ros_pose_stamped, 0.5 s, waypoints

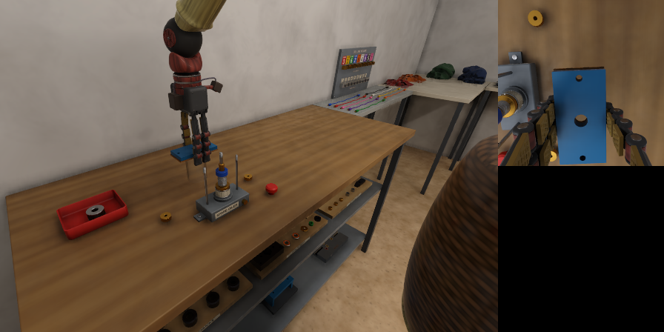R 651 343 115, 1 0 -100, 97 25 1, 54. Camera 52 501 409, 77 -42 -49, -47 -88 1
pose: {position: {x: 0.6513, y: 0.3432, z: 0.1146}, orientation: {x: 0.612, y: 0.791, z: 0.002, w: 0.002}}
gripper: {position: 0.0545}

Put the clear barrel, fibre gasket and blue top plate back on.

pose: {position: {x: 0.6052, y: 0.3309, z: 0.2362}, orientation: {x: 0.613, y: 0.790, z: 0.003, w: 0.002}}
gripper: {position: 0.0459}
